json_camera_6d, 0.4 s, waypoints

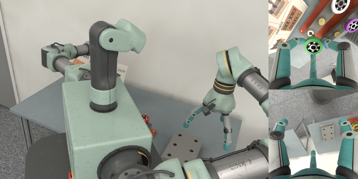R 252 128 837, -7 85 51, -31 -51 80, 142, tips 0 -82 147, 71 41 147, -71 41 147. L -211 -16 1459, -6 86 51, 71 39 -59, 50, tips 0 33 146, 29 -16 146, -29 -17 146. Base. Camera 971, 6 -85 -52
{"right": {"position": [0.252, 0.128, 0.837], "rotation": [-0.950, 0.103, -0.295, -0.305, -0.509, 0.805], "gripper": 0.142, "thumb": [0.000, -0.082, 0.147], "index": [0.071, 0.041, 0.147], "middle": [-0.071, 0.041, 0.147]}, "left": {"position": [-0.211, -0.016, 1.459], "rotation": [0.702, -0.326, 0.632, 0.709, 0.392, -0.585], "gripper": 0.050, "thumb": [0.000, 0.033, 0.146], "index": [0.029, -0.016, 0.146], "middle": [-0.029, -0.017, 0.146]}, "base": [0.000, 0.000, 0.000]}

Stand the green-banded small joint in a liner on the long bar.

{"right": {"position": [0.252, 0.128, 0.837], "rotation": [-0.950, 0.103, -0.295, -0.305, -0.508, 0.805], "gripper": 0.142, "thumb": [0.000, -0.082, 0.147], "index": [0.071, 0.041, 0.147], "middle": [-0.071, 0.041, 0.147]}, "left": {"position": [-0.223, -0.023, 1.467], "rotation": [0.703, -0.326, 0.632, 0.708, 0.401, -0.581], "gripper": 0.035, "thumb": [0.000, 0.022, 0.142], "index": [0.014, -0.008, 0.140], "middle": [-0.014, -0.009, 0.141]}, "base": [0.000, 0.000, 0.000]}
